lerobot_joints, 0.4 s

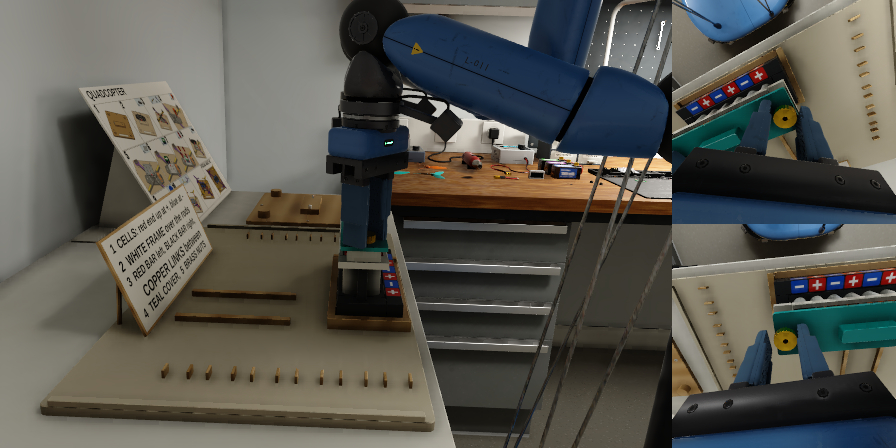R joints -21 1 109 0 -109 15, 410 -91 126, 0 0 -100, -10 100 0, 32. L joints -21 0 109 0 -109 -15, 407 89 126, 0 0 -100, 59 81 0, 32. Torso joints 828. Base. Camera 430 685 312, 2 -96 -29, -100 -3 3
{"right_j1.pos": -20.6, "right_j2.pos": 0.6, "right_j3.pos": 108.6, "right_j4.pos": 0.0, "right_j5.pos": -109.1, "right_j6.pos": 15.1, "right_grip.pos": 34, "left_j1.pos": -21.1, "left_j2.pos": 0.3, "left_j3.pos": 108.9, "left_j4.pos": -0.1, "left_j5.pos": -109.1, "left_j6.pos": -15.2, "left_grip.pos": 34, "t1.pos": 828.4, "forward.pos": 0.0, "left.pos": 0.0, "turn_left.pos": 0.0}

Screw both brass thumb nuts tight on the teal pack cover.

{"right_j1.pos": -20.7, "right_j2.pos": 0.6, "right_j3.pos": 108.6, "right_j4.pos": 0.1, "right_j5.pos": -109.2, "right_j6.pos": -37.8, "right_grip.pos": 34, "left_j1.pos": -21.2, "left_j2.pos": 0.3, "left_j3.pos": 108.9, "left_j4.pos": -0.1, "left_j5.pos": -109.3, "left_j6.pos": 37.8, "left_grip.pos": 34, "t1.pos": 828.4, "forward.pos": 0.1, "left.pos": 0.0, "turn_left.pos": 0.0}
